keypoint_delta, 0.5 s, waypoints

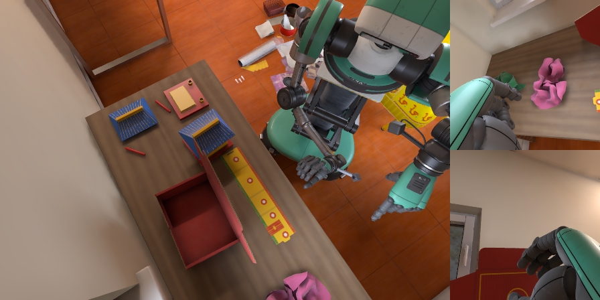R 280 958 238, -73 -11 -68, -23 -89 39, 31, tips 15 23 124, 21 70 125, 4 70 125, -12 71 122, -28 72 109. L 401 727 140, 0 100 0, 47 0 88, 72, tips 15 12 123, 15 -105 124, 6 -44 74, -10 -40 66, -21 -39 60. Base. Camera 1135, 0 94 34, 100 0 0

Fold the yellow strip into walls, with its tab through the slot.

R501503503502496499502505497t500499500i500499500r500500500l500500500 L397636452530491506487508540t500500500i500500501m500500500r500500500l501500500 B500500500
